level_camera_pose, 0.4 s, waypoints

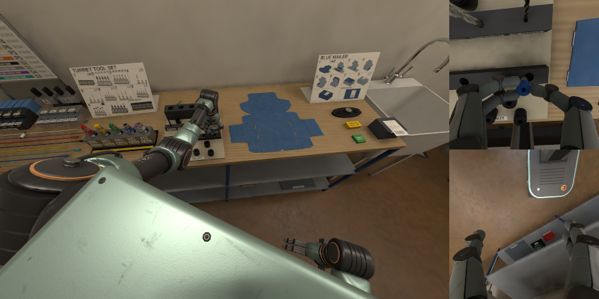R 307 691 -19, 0 100 1, -91 0 42, 126, tips 0 -75 146, 12 74 147, -12 74 147. L -71 673 567, 0 100 0, 100 0 -3, 13, tips 0 17 129, 12 -14 130, -12 -14 130. Base. Head 24 57. Camera 737, 0 84 55, 100 0 0
R577673245500600501409500542126t500500500i500500500m500500500 L482668392500600500600500497013t500500500i500500500m500500500 B500500500 E500500

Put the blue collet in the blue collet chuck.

L464660390500600500600500495000t500498499i500503500m500503499
